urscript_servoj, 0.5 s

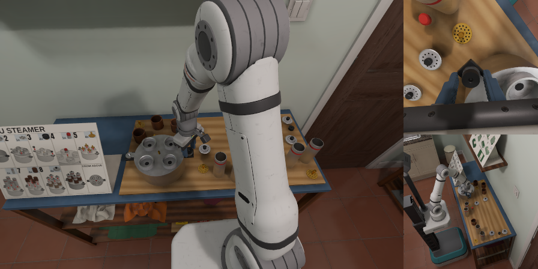R joints -21 24 125 0 30 153, 451 150 122, 0 0 -100, -75 67 0, 40. Torso joints 506. Base. Camera 0 143 753, 64 -6 -77, -10 -100 0
servoj([-0.3671, 0.4212, 2.1887, -0.0053, 0.5306, 2.6724])
rq_move(163)
set_torso([0.506])
set_base([0.000, 0.000, 0.0000])

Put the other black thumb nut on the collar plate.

servoj([-0.3460, 0.3555, 2.1781, -0.0041, 0.6065, 2.6014])
rq_move(158)
